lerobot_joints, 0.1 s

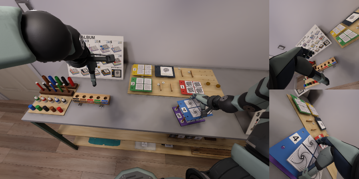R joints 145 36 -39 123 -28 15 -53, 396 -421 882, 1 0 -100, 100 0 1, 81, tips 13 -20 98, 18 95 101, 3 97 101, -12 110 92. L joints 158 13 53 109 53 -19 3, 475 59 1153, 0 0 -100, -100 0 0, 81, tips 13 10 103, 18 -89 104, 3 -89 105, -11 -90 102. Torso joints 729. Base. Camera 128 -19 1457, 62 -13 -77, -21 -98 0
{"right_j1.pos": 145.0, "right_j2.pos": 35.9, "right_j3.pos": -38.5, "right_j4.pos": 122.7, "right_j5.pos": -28.2, "right_j6.pos": 15.0, "right_j7.pos": -52.6, "right_grip.pos": 100, "right_thumb_x.pos": 13.1, "right_thumb_y.pos": -20.3, "right_thumb_z.pos": 97.8, "right_index_x.pos": 17.7, "right_index_y.pos": 94.9, "right_index_z.pos": 100.9, "right_middle_x.pos": 3.5, "right_middle_y.pos": 97.1, "right_middle_z.pos": 101.5, "right_ring_x.pos": -11.8, "right_ring_y.pos": 109.7, "right_ring_z.pos": 92.0, "left_j1.pos": 157.8, "left_j2.pos": 12.9, "left_j3.pos": 53.1, "left_j4.pos": 109.5, "left_j5.pos": 53.2, "left_j6.pos": -19.2, "left_j7.pos": 3.0, "left_grip.pos": 100, "left_thumb_x.pos": 12.6, "left_thumb_y.pos": 10.3, "left_thumb_z.pos": 103.3, "left_index_x.pos": 17.8, "left_index_y.pos": -89.0, "left_index_z.pos": 104.3, "left_middle_x.pos": 3.4, "left_middle_y.pos": -89.5, "left_middle_z.pos": 105.3, "left_ring_x.pos": -10.6, "left_ring_y.pos": -90.1, "left_ring_z.pos": 102.1, "t1.pos": 729.0, "forward.pos": 0.0, "left.pos": 0.0, "turn_left.pos": 0.0}

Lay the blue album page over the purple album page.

{"right_j1.pos": 144.4, "right_j2.pos": 35.9, "right_j3.pos": -37.3, "right_j4.pos": 123.9, "right_j5.pos": -28.1, "right_j6.pos": 17.1, "right_j7.pos": -52.7, "right_grip.pos": 100, "right_thumb_x.pos": 12.9, "right_thumb_y.pos": -11.6, "right_thumb_z.pos": 101.4, "right_index_x.pos": 17.6, "right_index_y.pos": 89.4, "right_index_z.pos": 103.0, "right_middle_x.pos": 3.5, "right_middle_y.pos": 92.3, "right_middle_z.pos": 102.7, "right_ring_x.pos": -11.7, "right_ring_y.pos": 109.9, "right_ring_z.pos": 91.9, "left_j1.pos": 157.8, "left_j2.pos": 12.8, "left_j3.pos": 53.2, "left_j4.pos": 109.4, "left_j5.pos": 53.2, "left_j6.pos": -19.2, "left_j7.pos": 3.0, "left_grip.pos": 100, "left_thumb_x.pos": 12.6, "left_thumb_y.pos": 10.3, "left_thumb_z.pos": 103.3, "left_index_x.pos": 17.8, "left_index_y.pos": -89.0, "left_index_z.pos": 104.3, "left_middle_x.pos": 3.4, "left_middle_y.pos": -89.5, "left_middle_z.pos": 105.3, "left_ring_x.pos": -10.6, "left_ring_y.pos": -90.1, "left_ring_z.pos": 102.1, "t1.pos": 729.0, "forward.pos": 0.0, "left.pos": -0.1, "turn_left.pos": 0.0}
